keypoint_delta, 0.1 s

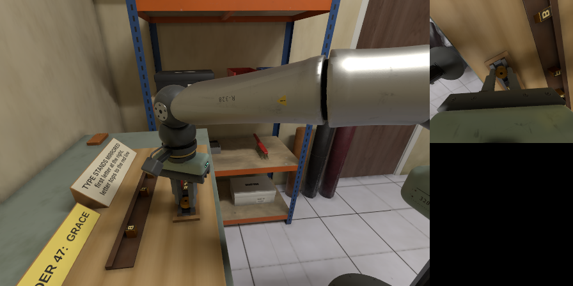R -74 321 351, 0 100 0, -95 0 30, 25. Camera 376, -1 44 90, 100 2 0

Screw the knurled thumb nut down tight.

R500500500477500492522500508
